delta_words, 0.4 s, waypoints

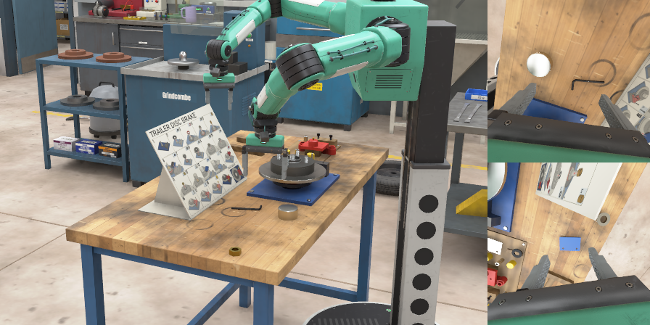R -88 572 2457, 0 100 0, -99 0 -10, 68. L 67 679 2016, 0 100 0, -97 0 23, 110. Base. Camera 806, 0 30 95, 100 0 0

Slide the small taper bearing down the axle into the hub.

R left 90 down 23 near 16 ccw 6 L right 0 tipaway 0 B500500500
